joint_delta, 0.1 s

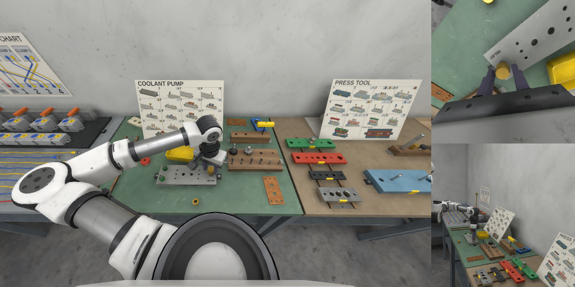R joints -73 93 87 139 86 90 139, 558 20 63, 0 0 -100, 41 91 0, 37. Torso joints 637. Base. Head 0 49. Camera 248 0 576, 66 0 -75, 0 -100 0

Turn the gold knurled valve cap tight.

R499509504500497491285463 B500500500
